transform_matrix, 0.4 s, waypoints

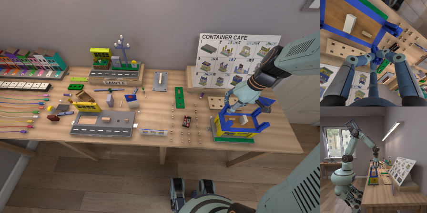R 383 -84 933, 0 15 -99, 2 99 15, 8, tips 0 -4 144, 14 6 146, -15 8 145. Base. Camera 45 213 1448, 54 2 -84, 4 -100 0
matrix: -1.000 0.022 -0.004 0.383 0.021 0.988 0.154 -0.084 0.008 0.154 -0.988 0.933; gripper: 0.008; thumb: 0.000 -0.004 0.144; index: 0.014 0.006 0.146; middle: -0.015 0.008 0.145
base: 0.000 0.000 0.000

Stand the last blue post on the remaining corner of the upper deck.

matrix: -1.000 0.021 0.006 0.383 0.022 0.988 0.155 -0.084 -0.002 0.155 -0.988 0.929; gripper: 0.000; thumb: 0.000 0.001 0.142; index: -0.002 0.002 0.138; middle: 0.001 0.004 0.138
